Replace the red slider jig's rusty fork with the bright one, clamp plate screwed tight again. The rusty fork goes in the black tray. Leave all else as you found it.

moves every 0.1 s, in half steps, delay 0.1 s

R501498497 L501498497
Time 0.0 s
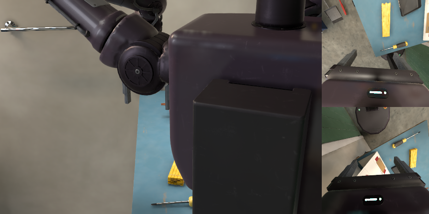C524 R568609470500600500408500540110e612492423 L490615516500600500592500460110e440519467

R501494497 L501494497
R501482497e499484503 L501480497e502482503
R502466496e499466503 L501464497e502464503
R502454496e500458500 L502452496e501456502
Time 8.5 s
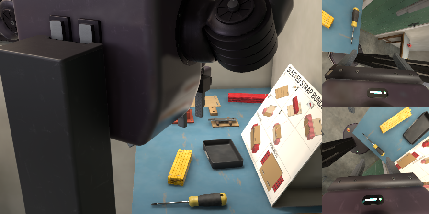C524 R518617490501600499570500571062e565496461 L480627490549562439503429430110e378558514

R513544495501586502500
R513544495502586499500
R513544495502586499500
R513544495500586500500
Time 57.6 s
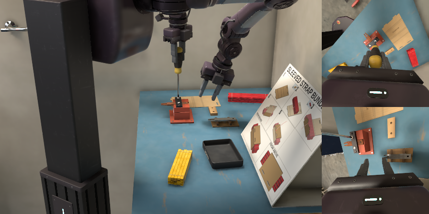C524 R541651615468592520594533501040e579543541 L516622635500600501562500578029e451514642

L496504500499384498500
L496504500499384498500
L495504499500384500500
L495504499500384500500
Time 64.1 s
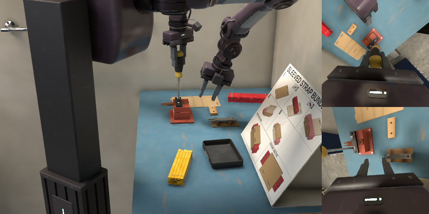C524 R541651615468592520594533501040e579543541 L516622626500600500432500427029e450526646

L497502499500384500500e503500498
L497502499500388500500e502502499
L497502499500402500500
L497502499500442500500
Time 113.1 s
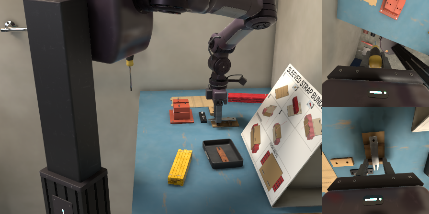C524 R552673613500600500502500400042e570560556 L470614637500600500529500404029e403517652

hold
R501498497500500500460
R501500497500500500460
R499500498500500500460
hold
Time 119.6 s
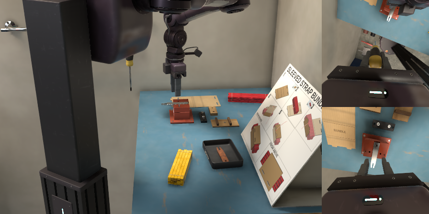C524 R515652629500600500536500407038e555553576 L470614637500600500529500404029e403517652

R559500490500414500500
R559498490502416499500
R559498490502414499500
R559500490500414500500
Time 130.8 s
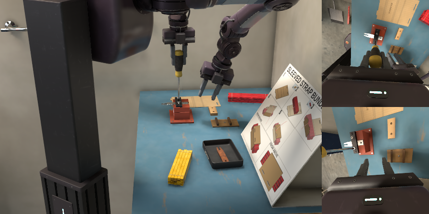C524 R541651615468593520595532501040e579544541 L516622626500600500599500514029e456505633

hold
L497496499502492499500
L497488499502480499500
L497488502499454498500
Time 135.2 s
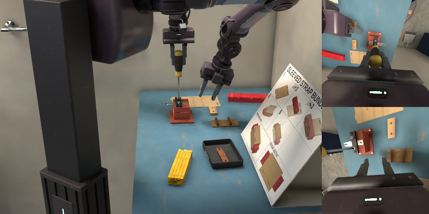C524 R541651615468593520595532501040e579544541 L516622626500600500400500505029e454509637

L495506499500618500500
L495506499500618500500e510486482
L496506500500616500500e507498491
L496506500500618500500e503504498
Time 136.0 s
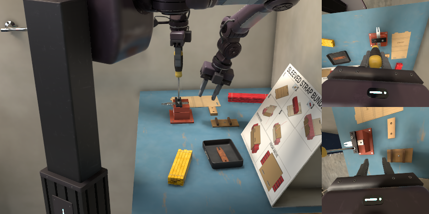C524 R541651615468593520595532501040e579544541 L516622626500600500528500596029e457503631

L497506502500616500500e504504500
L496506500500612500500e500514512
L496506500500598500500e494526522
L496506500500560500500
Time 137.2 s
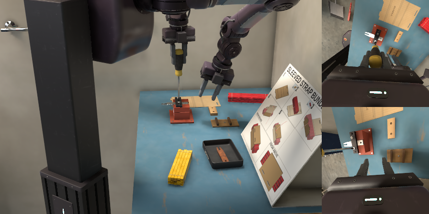C524 R541651615468593520595532501040e579544541 L516620626500600500595500532029e454506635

L496498500500390500500
L497498499500386500500
L497498499500384500500
L497498499500384500500e495530515
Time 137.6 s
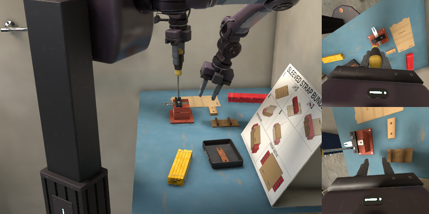C524 R541651615468593520595532501040e579544541 L516620626500600500542500591029e452513640

L497498499500384500500
L497498499502384499500
L496498500502384499500
L496500500500384500500
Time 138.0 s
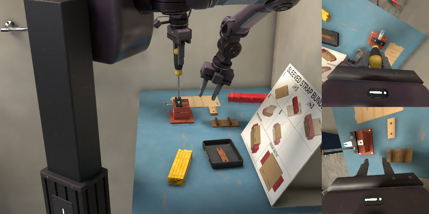C524 R541651615468593520595532501040e579544541 L516620626500600500455500589029e450520644

L496500498500384500500e500516504
L496498498500384500500e503506501
L496498498500384500500e503498498
L496500498500384500500e502500499
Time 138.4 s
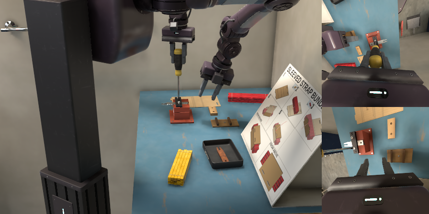C524 R541651615468593520595532501040e579544541 L516620626500600500402499520029e450525646

L497498499500384500500e502500499
L497498499500384500500e500502500
L496498500500384500500e502502499
L496498498500384500500e500500500
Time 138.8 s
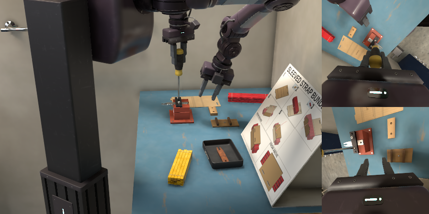C524 R541651615468593520595532501040e579544541 L516620626499600500423500436029e450524646

L496498498500384500500e502500499
L496498498500390500500e503498498
L497498499500404500500e502498499
L497498499500442500500
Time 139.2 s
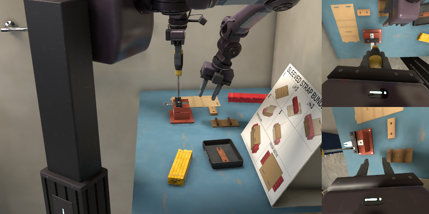C524 R541651615468593520595532501040e579544541 L516620626499600500500500400029e450524646

L496498498499480498500
hold
L497498499500500500500
hold
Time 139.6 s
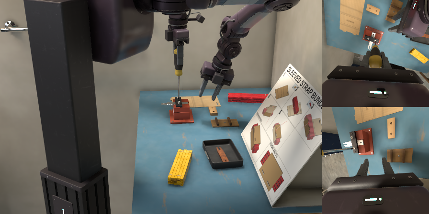C524 R541651615468593520595532501040e579544541 L516620626500600499526499403029e449524646

hold
hold
hold
L495502499
L495504499
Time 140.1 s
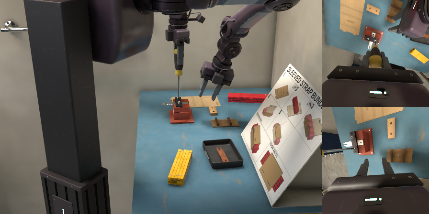C524 R541651615468593520595532501040e579544541 L516620626500600499526500403029e450524646

L495508499
L496510500500506500500
L496506500500544500500
L495504499500584500500
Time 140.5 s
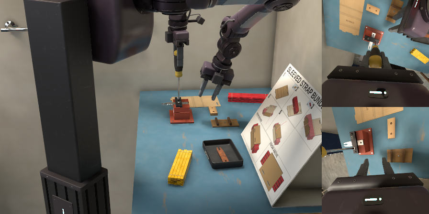C524 R541651615468593520595532501040e579544541 L516622626500600499524499403029e449525646

L496504498500604500500e512472486
L496504498501614502500
L496504498501618502500
L495504499500618500500e514470480
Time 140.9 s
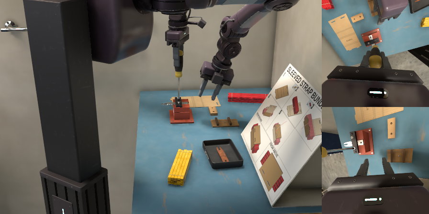C524 R541651615468593520595532501040e579544541 L516622626500600500452500412029e451519643

L496504500500618500500
L495504499500618500500
L495504499502618499500e517470474
L495504499502618499500
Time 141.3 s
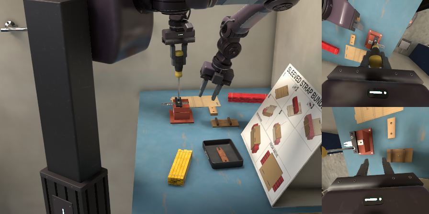C524 R541651615468593520595532501040e579544541 L516622626500600500401500483029e453512639

L496504500501618502500
L497504499501616502500e522474466
L495504499503616501500e516482476
L495504499502618499500e511494487
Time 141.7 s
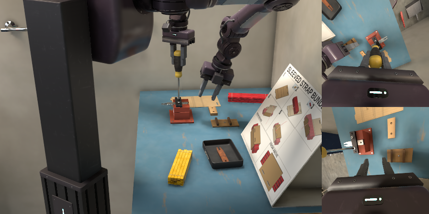C524 R541651615468593520595532501040e579544541 L516622626500600500425500566029e456505633

L496504500500618500500e508500493
L496504500500618500500e506504499
L496504500500618500500e505506501
L496504500500618500500e504508502
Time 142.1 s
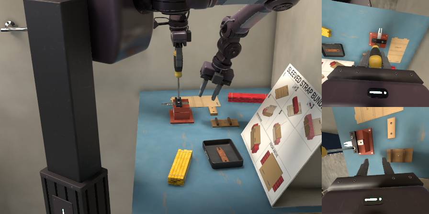C524 R541651615468593520595532501040e579544541 L516622626500600500506500600029e456503631

L496504500502616499500e505504497
L496504500502616499500e504506500
L496504500500612500500e499520514
L496504500500598500500e495530524
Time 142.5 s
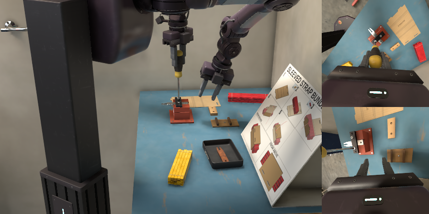C524 R541651615468593520595532501040e579544541 L516622626500600500581500558029e456503631

L496504500500560500500e497524518
hold
hold
hold
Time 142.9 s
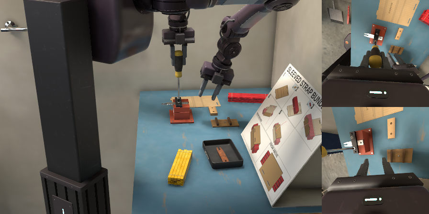C524 R541651615468593520595532501040e579544541 L516622626500600499599500515029e455506635

L497496499500494500500
L496490500500482500500
L496490500500454500500
L496494498500426500500
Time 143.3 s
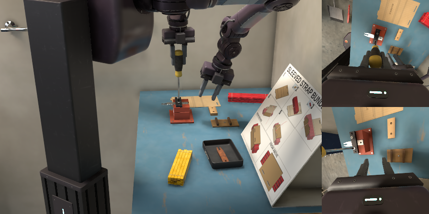C524 R541651615468593520595532501040e579544541 L516621626500600500598500521029e454506635

L496496498500404500500
L497498499502390499500
L497498499500386500500
L497498499500384500500
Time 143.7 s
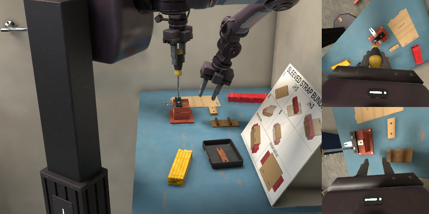C524 R541651615468593520595532501040e579544541 L516621626500600500561500579029e452512640

L497498499500384500500
L497498499500384500500e498532513
L497498499500384500500
L497498499500384500500
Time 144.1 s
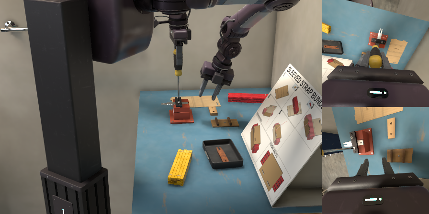C524 R541651615468593520595532501040e579544541 L516621626500600500476500597029e450519644

L496500498500384500500e498528508
L495500499500384500500e503510501
L497498499500384500500e502502499
L497498499500384500500e503500498
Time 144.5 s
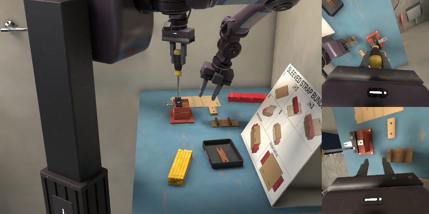C524 R541651615468593520595532501040e579544541 L516621626500600500409500542029e450524646

L496498498500384500500e503498498
L496498498500384500500e502500499
L496498498500384500500e503500498
L497498499500384500500e503506501
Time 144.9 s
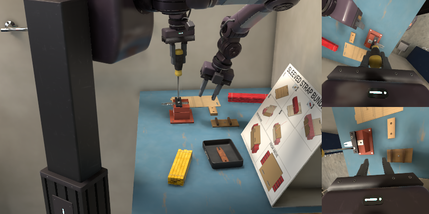C524 R541651615468593520595532501040e579544541 L516621626500600500411500455029e450524646

L497498499500384500500e501506502
L496498498500384500500e501508502
L496498498500390500500e503500498
L496500500500402500500e502500499
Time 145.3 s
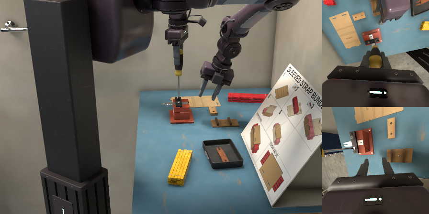C524 R541651615468593520595532501040e579544541 L516620626500600500479500402029e449525646

L496498500500442500500
hold
L497498499500496500500
hold
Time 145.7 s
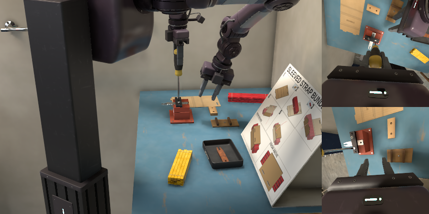C524 R541651615468593520595532501040e579544541 L516621626500600500525500403029e449525646

hold
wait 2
L496500498
L496502498
L496508498
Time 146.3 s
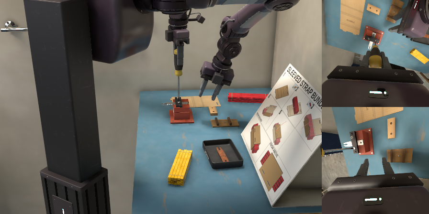C524 R541651615468593520595532501040e579544541 L516621626500600500526500404029e450525646

L497510499500508500500
L497506499500544500500
L496504498500582500500e507480491
L496504498500604500500
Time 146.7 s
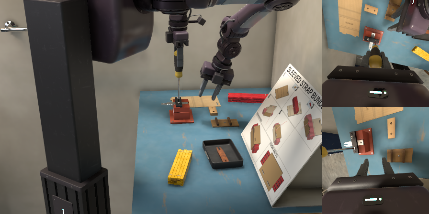C524 R541651615468593520595532501040e579544541 L516622626500600500512500401029e450525646

L496504498500614500500e510470485
L496504498500618500500
L496504498500618500500
L496504498500618500500e514470480
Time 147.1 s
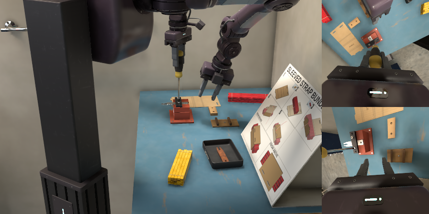C524 R541651615468593520595532501040e579544541 L516622626500600500434500425029e452518643

L495504499500618500500
L496504498500618500500
L496504498500616500500e516470472
L496504498500616500500
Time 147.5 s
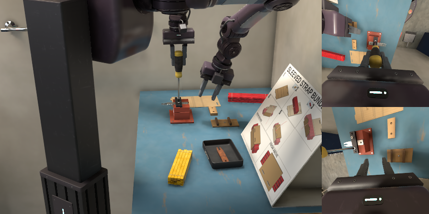C524 R541651615468593520595532501040e579544541 L516622626500600500400500506029e454511638

L496504498500618500500
L496504498500618500500
L495504499500618500500e513488483
L495504499500618500500e507500496
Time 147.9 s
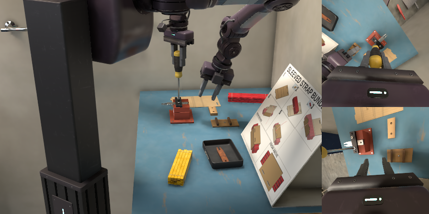C524 R541651615468593520595532501040e579544541 L516622626500600500442500581029e456504632

L495504499500618500500e504508502
L496504500500616500500e504508500
L496504500500616500500e504506500
L496504498500618500500e506504499
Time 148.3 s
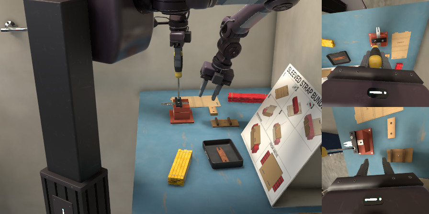C524 R541651615468593520595532501040e579544541 L516622626500600500528500596029e456503631

L496504498500616500500e504508502
L497504499500610500500e499522517
L497504499500598500500e496526521
L496504500499560498500
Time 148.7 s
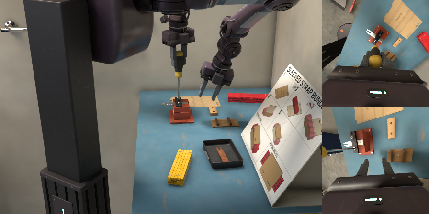C524 R541651615468593520595532501040e579544541 L516622626500600500592500540029e456504632

L495504499499522498500
L496504498
hold
L497502499500498500500
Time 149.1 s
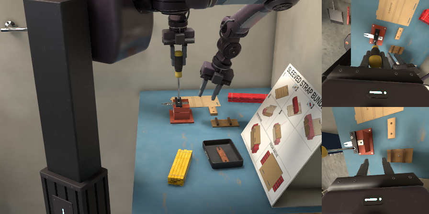C524 R541651615468593520595532501040e579544541 L516622626500600500599500514029e455505633

L497496499500492500500
L497488499500482500500
L496488500500454500500
L496494498500424500500
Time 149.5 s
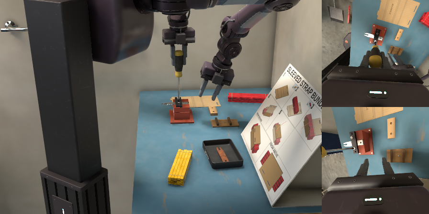C524 R541651615468593520595532501040e579544541 L516621626500600500598500521029e455505634

L496498498499402498500
L497498499499390498500
L497498499500386500500
L497498499501386502500
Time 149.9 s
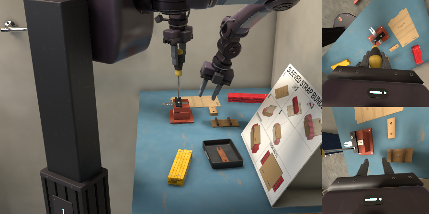C524 R541651615468593520595532501040e579544541 L516621626500600500561500580029e452511639

L497498499500384500500
L496500498502384499500
L495500499500384500500
L497498499500384500500e499530510
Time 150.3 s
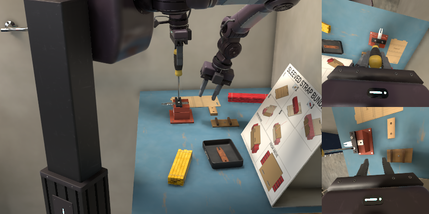C524 R541651615468593520595532501040e579544541 L516621626500600500476500597029e451519643

L497498499500384500500
L496498498500384500500e499518505
L495500499500384500500e503510501
L497498499500384500500e505498497
